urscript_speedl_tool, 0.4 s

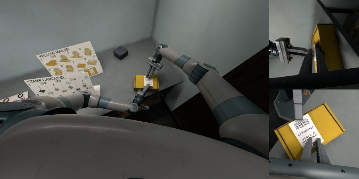R 124 721 489, -29 91 -31, -74 0 67, 14. L 117 715 390, 50 23 83, -1 97 -26, 12. Base. Camera 802, 0 89 45, 100 0 0

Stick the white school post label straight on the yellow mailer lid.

speedl(in_tool([0.010, -0.002, -0.015, 0.00, 0.00, 0.00]), a=5) # right
rq_move(226) # right
speedl(in_tool([0.018, 0.003, -0.074, 0.00, 0.00, 0.00]), a=5) # left
rq_move(231) # left
set_base([0.000, 0.000, 0.000])
